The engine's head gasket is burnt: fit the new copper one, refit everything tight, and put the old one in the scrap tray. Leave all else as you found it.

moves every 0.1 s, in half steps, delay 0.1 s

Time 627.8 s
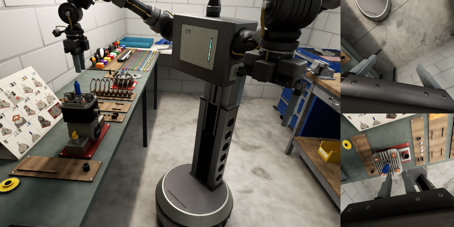C529 R409573460500600500507500600030e429495517 L553555356500600500565500424110e606476390

R491590473e491550467
R494588496e482546491
R497568505
R499548504
R503538501
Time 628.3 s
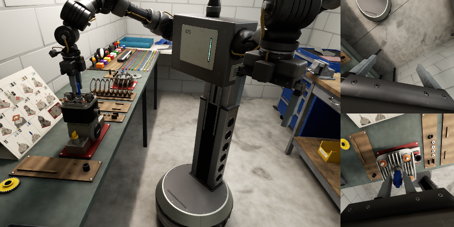C529 R407591455500600500508500600030e427505512 L553555356500600500565500424110e606476390

R502528499
R499514498500500500500
hold
hold
hold
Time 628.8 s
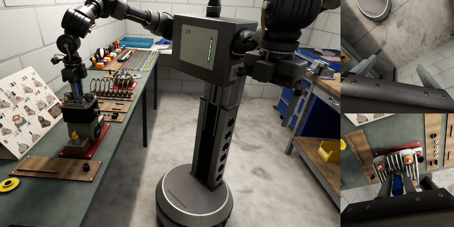C529 R407597454500600500507500600030e425508512 L553555356500600500565500424110e606476390

R501498502
R499498503500500500494
hold
hold
R501500502
R501500502500500500496
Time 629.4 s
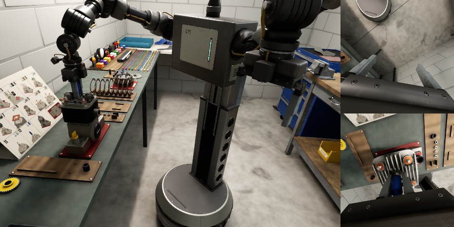C529 R407596455500600500507500600024e425508512 L553555356500600500565500424110e606476390

hold
R500500500500500500490
R500500500500500500490
R500500500500500500490
hold
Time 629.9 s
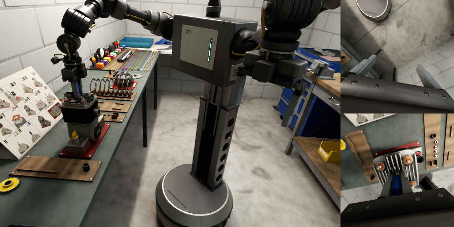C529 R407596455500600500507500600020e425508512 L553555356500600500565500424110e606476390

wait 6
R500502500
hold
hold
R500488500
R500472500
R500458500
R503452501
R503448501
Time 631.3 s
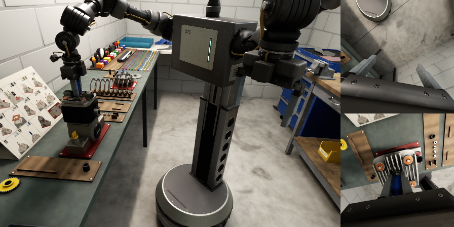C529 R407593455500600500507500600020e426506512 L553556355500600500565500424110e606476390

R503448503
R505448515
R509450533
R513464559
R518482582
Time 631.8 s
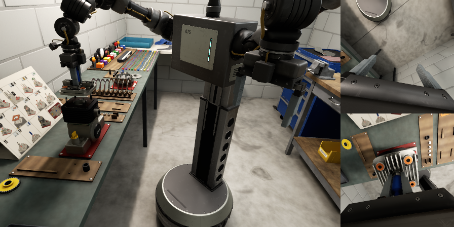C529 R408582457500600500507500600020e427499516 L553556355500600500565500424110e606476390

R523494596e471482598
R523494598e475484599
R525496595e481488597
R526494592e484494594
R527496594e489498594
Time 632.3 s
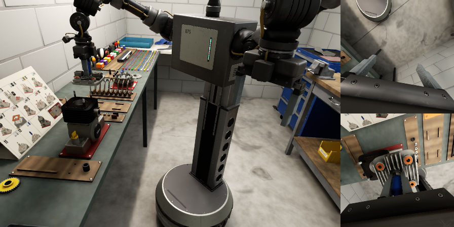C529 R412580479500600500507500600020e421495539 L553555356500600500565500424110e606476390

R525494595e493498595
R523498598e496502592
R523502596e498506591
R522510594e500514590
R524516591e501522588
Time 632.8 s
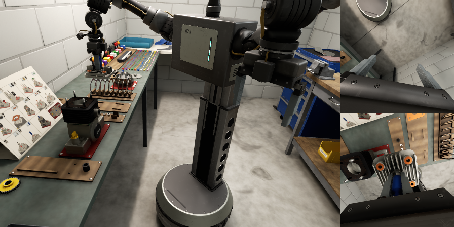C529 R418580503500600500507500600020e418496563 L553555356500600500565500424110e606476390

R523526589e503528585
R521534584e502534577
R518542574e503538566
R516546562e501540554
R514550550e499540542
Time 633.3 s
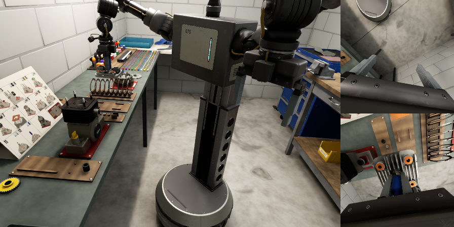C529 R423588524500600500507500600020e418503583 L553555356500600500565500424110e606476390

R513550540e498538532
R511552534e498538526
R508552531e497538524
R506552525e497534516
R505550522e496532508
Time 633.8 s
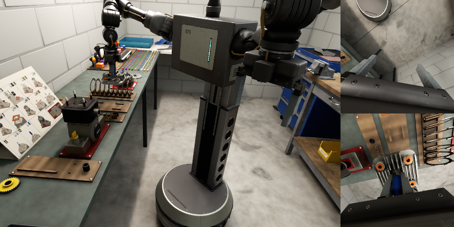C529 R425602534500600500507500600020e418513591 L553555356500600500565500424110e606476390

R506550517e496530506
R505550515e495530504
R506552511
R503550510
R502550508e494544502
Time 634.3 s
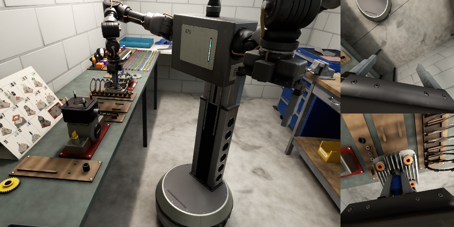C529 R426616539500600500507500600020e416522593 L553555356500600500565500424110e606476390

R502550508
R504550505
R503548503e496544501
R503550501e496548501
R503550501e496552501
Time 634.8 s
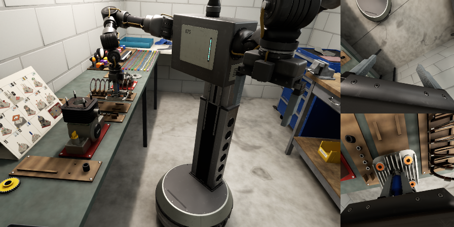C529 R426630540500600500507500600020e415532592 L553555356500600500565500424110e606476390

R501544502e497534499
R501538502
R500526500
R502516499
R502510499
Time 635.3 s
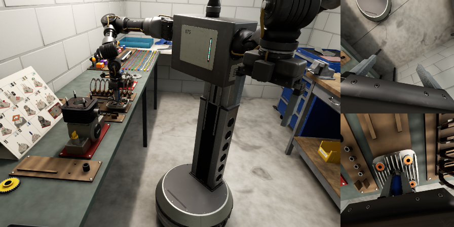C529 R426641540500600500507500600020e414541591 L553555356500600500565500424110e606476390

R502508499
hold
hold
hold
R500502500500500500508
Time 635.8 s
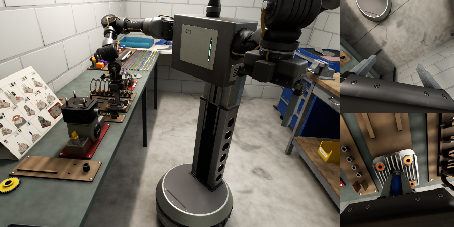C529 R426643540500600500507500600020e414542591 L553555356500600500565500424110e606476390

hold
R500506500500500500514
hold
hold
R500500500
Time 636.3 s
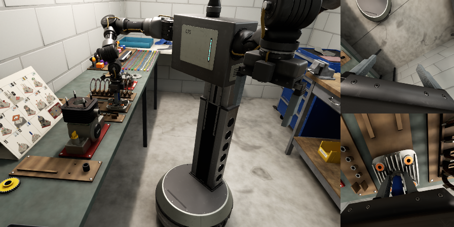C529 R426644540500600500507500600034e414542591 L553555356500600500565500424110e606476390

R500498500
R500484500
R500466500
R502440499
R503418501500500500504
R500398500
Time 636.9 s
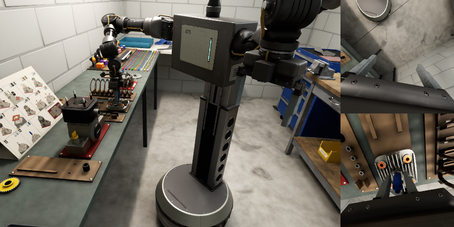C529 R426638540500600500507500600034e414539592 L553555356500600500565500424110e606476390

R499388496500500500518e511440513
R499384490e509428503
R496386480502500499514e506420492
R493388465e504412473
R488396449502500499513e502410455
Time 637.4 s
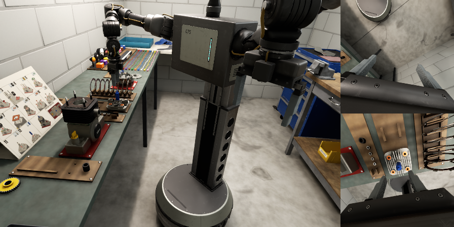C529 R426611538499600499507501600065e417524595 L553555356500600500565500424110e606476390

R483410430e500408437
R480424414499500498513e502414422
R478444402e499430406
R473460393500500500514
R472476389
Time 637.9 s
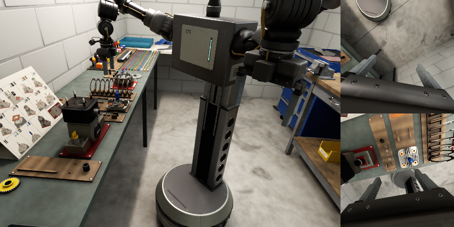C529 R422590521500600500507500600091e417503579 L553555356500600500565500424110e606476390

R473486385
R473496387
R473498385
R473500385
R473500385e518500387
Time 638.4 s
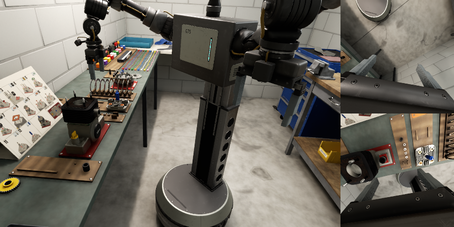C529 R416586492500600500507500600106e417499551 L553555356500600500565500424110e606476390

R473500385e525502384
R471500385e530508385
R473504391e533516388
R476510401
R482524432
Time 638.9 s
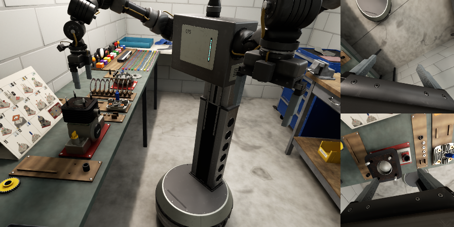C529 R409586464500600500507500600106e423501522 L553555356500600500565500424110e606476390

R491534465
R495528491
hold
hold
hold
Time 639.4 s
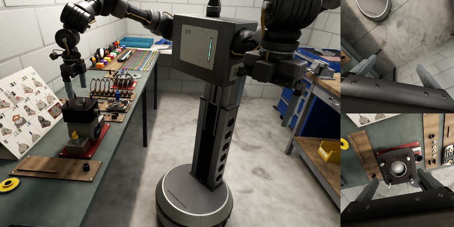C529 R407592454500600500507500600106e426506512 L553555356500600500565500424110e606476390

hold
hold
R499520503500498500497
R497538505500498500496
R499552503
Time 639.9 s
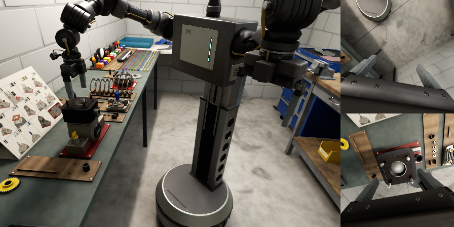C529 R407593454500600500507500600106e426507512 L553555356500600500565500424110e606476390

R498550501
R500540500
R500526500
R502512499
hold
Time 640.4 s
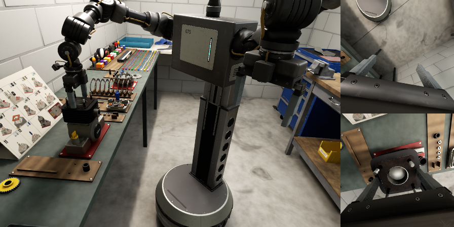C529 R407603455500600500506500600102e424513511 L553555356500600500565500424110e606476390

hold
R498500501500500500497
R498500501500500500496
hold
R501500502500500500497
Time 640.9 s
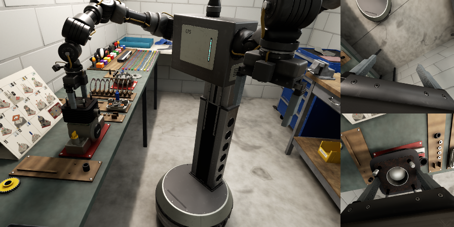C529 R407604455500600500507500600098e424514511 L553555356500600500565500424110e606476390

hold
hold
hold
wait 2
R502498499
R500496500
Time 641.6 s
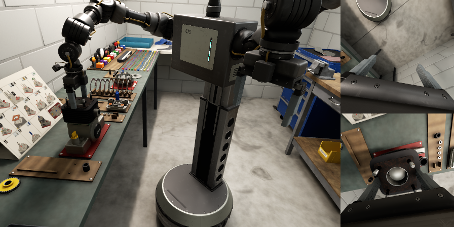C529 R407604455500600500507500600096e424514511 L553555356500600500565500424110e606476390

R502494499
hold
R502492499
R502490499
hold
R501492502
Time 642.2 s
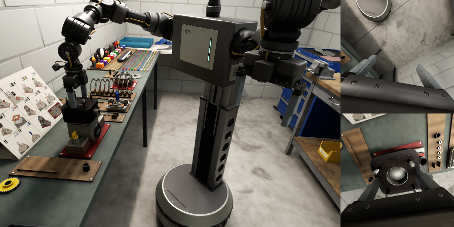C529 R407603454500600500507500600096e424513511 L553555356500600500565500424110e606476390

hold
hold
hold
R500498500
R500494500
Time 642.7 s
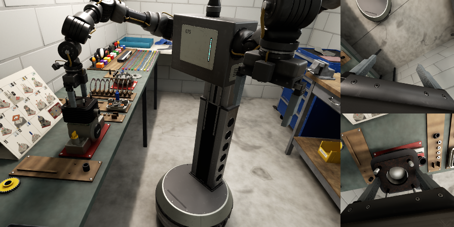C529 R407602455500600500506500600096e424513512 L553555356500600500565500424110e606476390

R500488500
R500484500
R500482500
R501480502
R501480502
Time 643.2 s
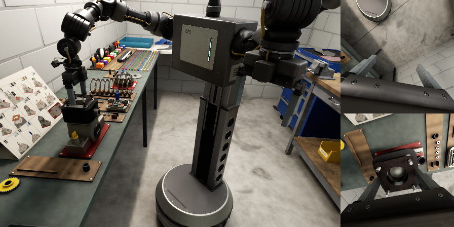C529 R407599455500600500506500600096e424511512 L553555356500600500565500424110e606476390

R501480502
R500480500
R500480500
R500482500
R500480500
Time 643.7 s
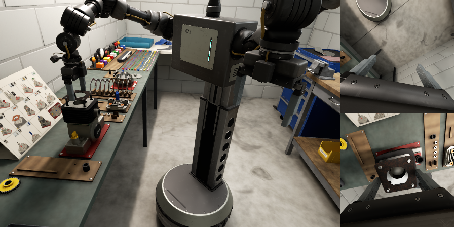C529 R407595455500600500506500600096e425508512 L553555356500600500565500424110e606476390

R500476500
R500472500
R500480500
R502490499
hold
